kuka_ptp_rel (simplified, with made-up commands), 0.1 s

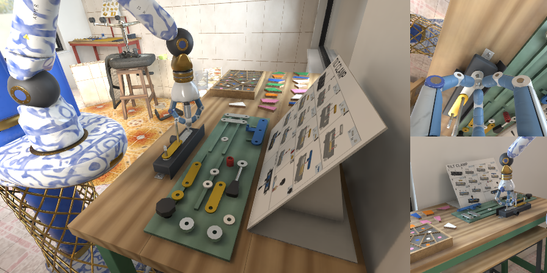R joints -19 23 14 116 -8 43 38, 406 206 914, 0 0 -100, 100 0 0, 17, tips 0 -17 133, 14 8 133, -15 8 133. Torso joints 522. Base. Camera 704 -356 1246, -34 79 -52, 93 36 -6

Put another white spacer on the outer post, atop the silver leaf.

PTP_REL {A1 -0.22, A2 0.84, A3 -0.26, A4 0.39, A5 -0.35, A6 -1.24, A7 0.30}
GRIP(2.2)
